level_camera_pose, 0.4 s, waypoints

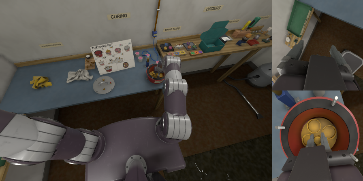R 215 814 680, 1 92 39, 100 0 -1, 23. L -607 505 107, -49 86 12, 79 39 47, 94. Base. Camera 882, 0 87 50, 100 0 0
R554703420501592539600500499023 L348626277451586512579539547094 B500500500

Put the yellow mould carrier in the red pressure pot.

R554704420501592539600500499050
